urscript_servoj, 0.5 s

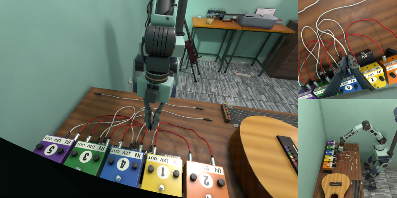R joints -11 40 -12 93 8 40 11, 605 12 138, 14 -4 -99, 24 97 -1, 9. Torso joints 397. Base. Camera 908 25 545, -72 -6 -69, -9 100 1
servoj([-0.1936, 0.7020, -0.2090, 1.6234, 0.1370, 0.6933, 0.1867])
rq_move(238)
set_torso([0.397])
set_base([0.000, 0.000, 0.0000])

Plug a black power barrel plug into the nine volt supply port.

servoj([-0.2511, 0.8656, -0.1604, 1.4303, 0.1282, 0.7120, 0.1598])
rq_move(254)
set_base([0.000, 0.000, 0.0001])
